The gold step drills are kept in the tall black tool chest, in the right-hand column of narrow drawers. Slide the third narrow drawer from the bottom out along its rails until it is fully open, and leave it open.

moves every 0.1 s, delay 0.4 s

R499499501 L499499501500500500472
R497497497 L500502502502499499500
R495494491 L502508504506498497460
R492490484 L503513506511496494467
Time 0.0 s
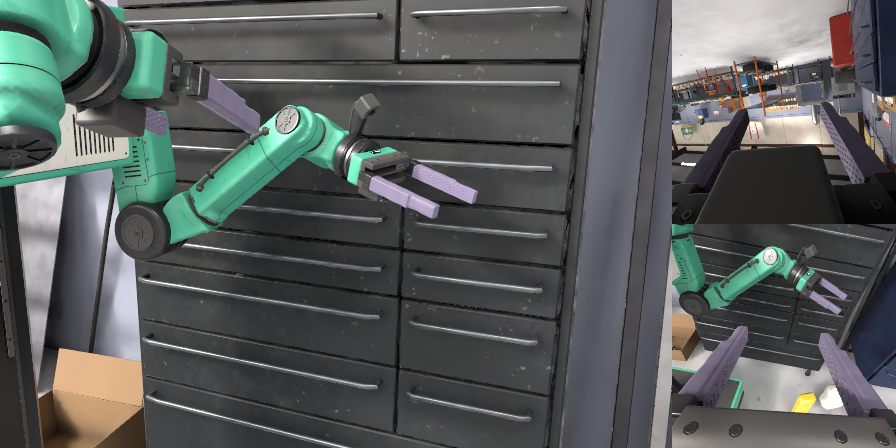C513 R472509390528533590596495472080e393526343 L538537444573526437566493575080e428556484

R490487479 L504516509514495492500
R488486476 L503518509516495492500
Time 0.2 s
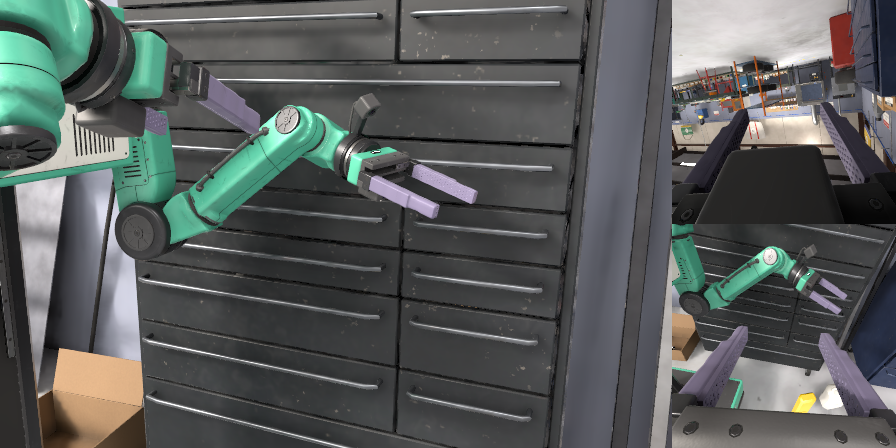C513 R472509390528533590596495472080e393526343 L538537444573526437566493575080e428556484

R488486475 L503517509518496492500
R488485475 L502516509518497493500
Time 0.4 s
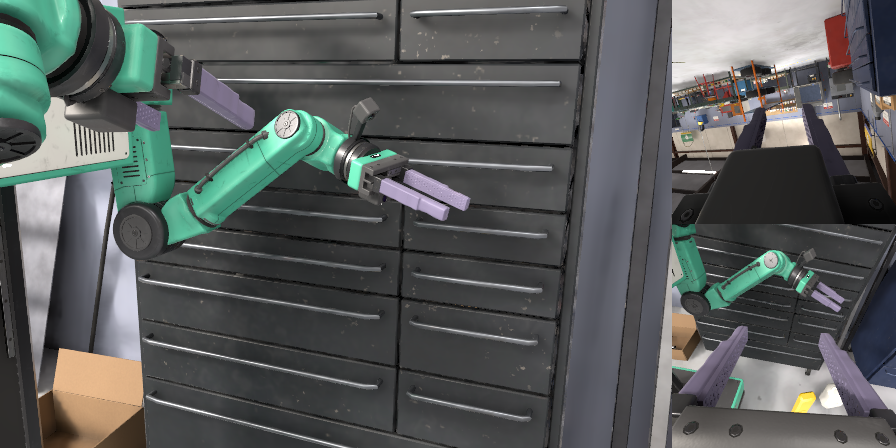C513 R470508387528533590596495472080e392525343 L538540445576528441564487576027e427556484

R488485476 L501515509518497493500
R490487479 L500513508519498493500
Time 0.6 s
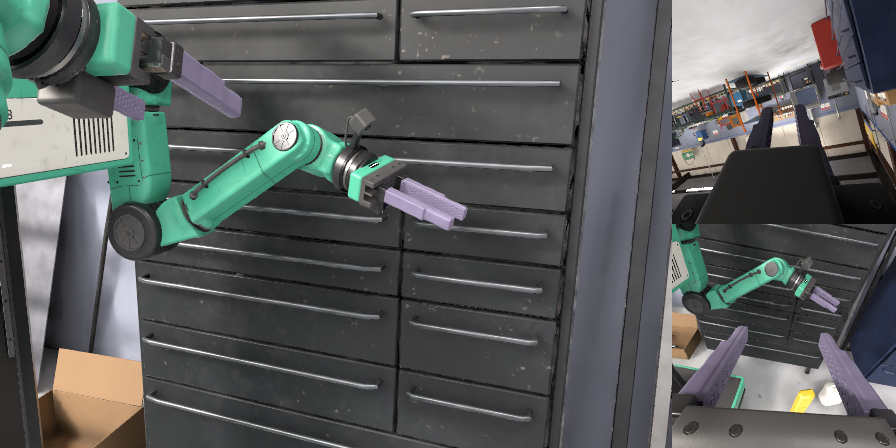C513 R468505381528533590596495472080e391523341 L539544447579530447560474576024e425556484

R492489484 L500511507519498494500e496500503
R495493490 L500510507519499494500e498500503
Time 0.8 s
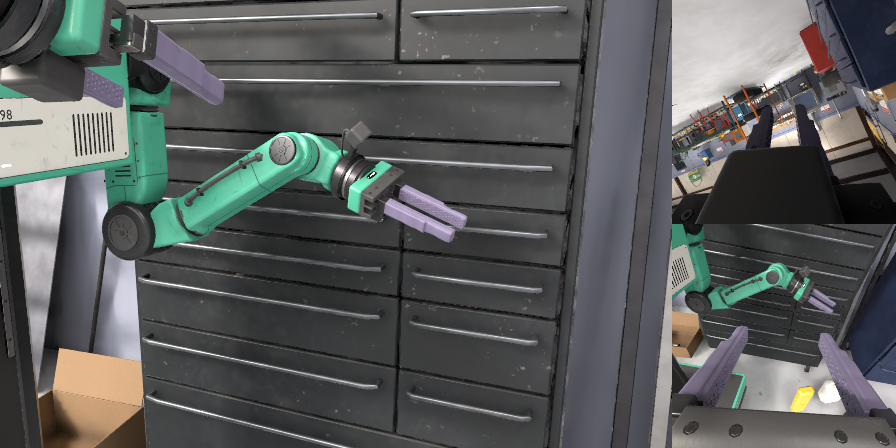C513 R466502376528533590596495472080e391521340 L540547448582532453557461573024e423556484

R497497497 L500510506519500495500e497500502
L500509506518500495500e498500502
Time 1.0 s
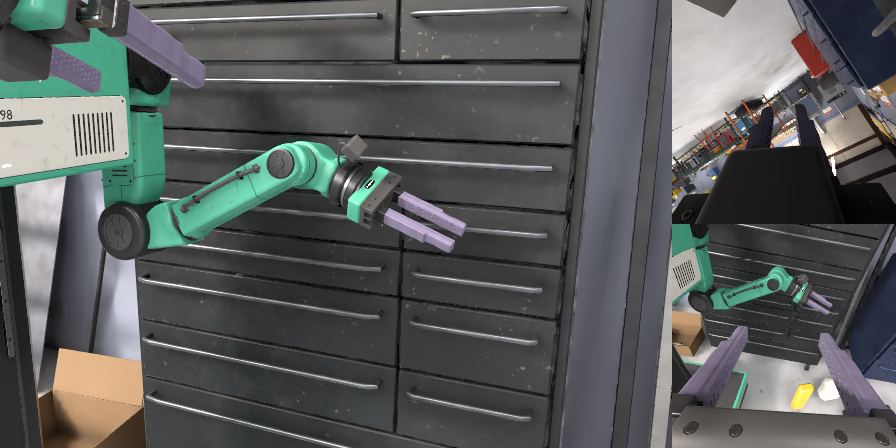C513 R464499370528533590596495472080e390519339 L540551450585534460553449567024e422556484

L499508505519501495500
L499507505519502496500
